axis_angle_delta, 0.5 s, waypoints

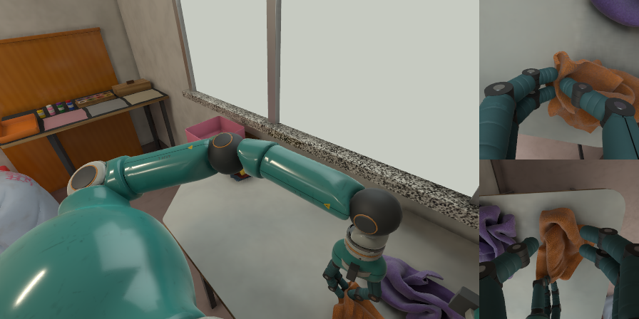R 375 -419 169, 1 2 -100, -100 0 -1, 45, tips 0 -31 145, 12 30 147, -12 30 147. L 412 -257 77, 0 0 -100, 21 -98 0, 2, tips 0 9 143, 12 -9 145, -12 -10 145. Base. Camera 106 -339 598, 49 67 -56, 77 -64 -8

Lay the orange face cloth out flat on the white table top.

right position: 0.0 0.0 0.0; gripper: 4.4; thumb: 0.0 0.0 0.0; index: 0.0 0.1 0.0; middle: 0.0 0.1 0.0
left position: 2.7 9.3 5.0; rotation: 0.01 0.00 1.00 34.3; gripper: 0.0; thumb: 0.0 -0.4 -0.2; index: 0.0 0.4 -0.1; middle: 0.0 0.5 -0.2
base: 0.0 0.0 0.0
